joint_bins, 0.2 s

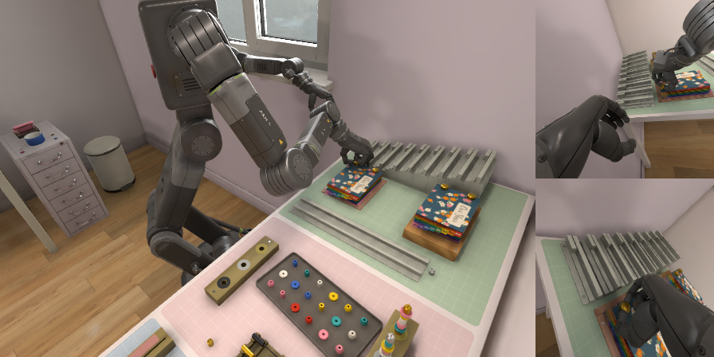R joints 22 28 -51 101 -3 -83 76, 450 -176 38, 4 -2 -100, 90 -42 5, 6, tips 18 32 106, 18 62 108, 7 45 63, -10 42 56, -22 42 51. L joints 32 39 -55 103 57 -41 14, 432 56 112, -6 -37 -93, -80 58 -18, 31, tips 15 -24 124, 21 -70 125, 4 -69 125, -12 -70 122, -28 -72 109. Torso joints 393. Base. Camera -50 -902 644, 20 77 -60, 95 -30 -7

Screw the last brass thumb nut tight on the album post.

132 93 141 100 104 77 175 0 128 128 128 128 128 128 128 128 128 128 128 128 128 128 128 128 128 128 128 128 128 128 82 128 128 128 128 128 128 128 128 128 128 128 128 128 128 128 129 128 128 128
